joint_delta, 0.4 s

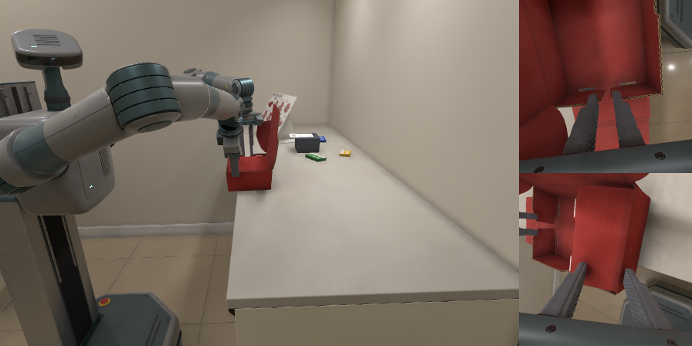R joints 115 25 -107 106 -60 46 69, 558 66 950, 1 55 -84, 3 -84 -55, 55. L joints 119 47 -112 103 -72 84 -36, 595 283 934, 4 0 -100, -100 -4 -4, 22. Torso joints 549. Base. Camera 623 -914 1274, 2 94 -34, 100 -2 -2

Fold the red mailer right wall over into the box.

R526436472456506567515499 L488494495487510505488501 T499 B500500500
